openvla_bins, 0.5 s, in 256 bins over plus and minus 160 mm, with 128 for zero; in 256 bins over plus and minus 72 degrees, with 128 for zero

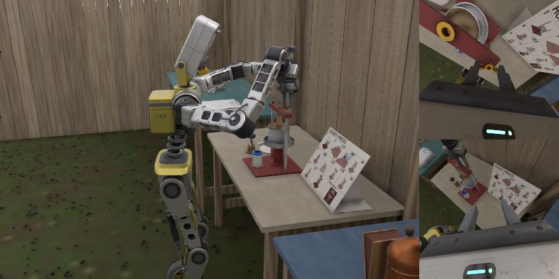R 326 -227 1697, 39 40 83, 87 14 -48, 52. L 404 -179 2153, 4 94 33, 57 25 -78, 39. Base. Camera 946, -3 -94 -33

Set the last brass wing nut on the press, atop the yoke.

128 128 128 128 128 128 121 128 144 132 129 128 129 67 128 128 128
